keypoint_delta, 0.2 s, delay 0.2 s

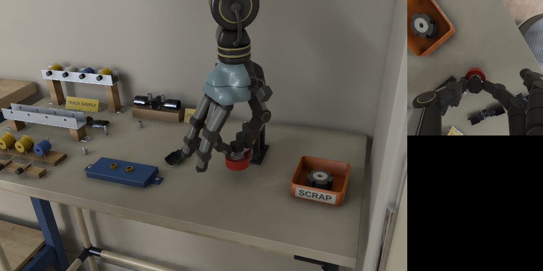R 42 410 702, 0 100 0, -89 0 -45, 25, tips 0 -25 175, 30 95 176, 0 23 177, -30 98 176. Camera 500, -3 49 87, 100 6 0

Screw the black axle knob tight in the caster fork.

R499499500500499510501499491t500499500i500500500m500501500r500500500
